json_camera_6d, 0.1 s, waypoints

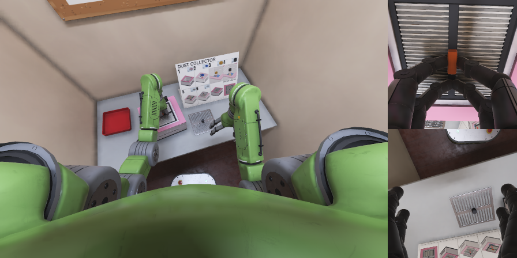R 160 3 639, 0 42 91, -100 4 -2, 126, tips 18 -74 147, 18 74 147, -18 74 147, -18 -74 147. L -189 -99 804, 0 41 91, -41 -83 37, 6, tips 18 10 147, 18 -12 147, -18 -4 146, -18 6 145. Base. Camera 1615, 0 -41 -91
{"right": {"position": [0.160, 0.003, 0.639], "rotation": [0.046, 0.909, -0.415, -0.999, 0.042, -0.019], "gripper": 0.126, "thumb": [0.018, -0.074, 0.147], "index": [0.018, 0.074, 0.147], "middle": [-0.018, 0.074, 0.147], "ring": [-0.018, -0.074, 0.147]}, "left": {"position": [-0.189, -0.099, 0.804], "rotation": [-0.913, 0.371, -0.171, -0.409, -0.832, 0.375], "gripper": 0.006, "thumb": [0.018, 0.010, 0.147], "index": [0.018, -0.012, 0.147], "middle": [-0.018, -0.004, 0.146], "ring": [-0.018, 0.006, 0.145]}, "base": [0.000, 0.000, 0.000]}

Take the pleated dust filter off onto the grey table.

{"right": {"position": [0.161, 0.003, 0.639], "rotation": [0.046, 0.909, -0.414, -0.999, 0.042, -0.019], "gripper": 0.126, "thumb": [0.018, -0.074, 0.147], "index": [0.018, 0.074, 0.147], "middle": [-0.018, 0.074, 0.147], "ring": [-0.018, -0.074, 0.147]}, "left": {"position": [-0.198, -0.118, 0.763], "rotation": [-0.916, 0.365, -0.165, -0.400, -0.835, 0.378], "gripper": 0.000, "thumb": [0.018, -0.006, 0.139], "index": [0.018, 0.013, 0.134], "middle": [-0.018, 0.016, 0.133], "ring": [-0.018, -0.014, 0.134]}, "base": [0.000, 0.001, 0.000]}
